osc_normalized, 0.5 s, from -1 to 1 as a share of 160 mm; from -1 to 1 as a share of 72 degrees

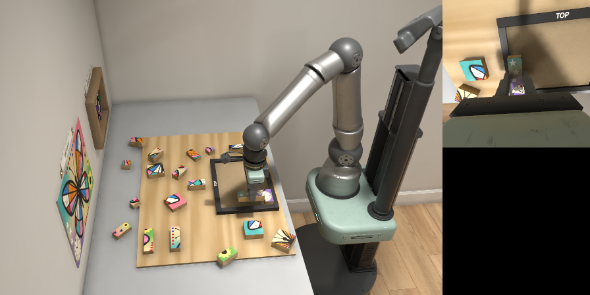R 396 168 68, 1 0 -100, 0 -100 0, 26. Base. Camera 597 1153 1066, -8 -77 -63, -100 10 1

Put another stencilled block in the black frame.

[-0.010, -0.011, -0.053, 0.000, 0.000, 0.007, 0.63, 0.000, 0.000, 0.000]
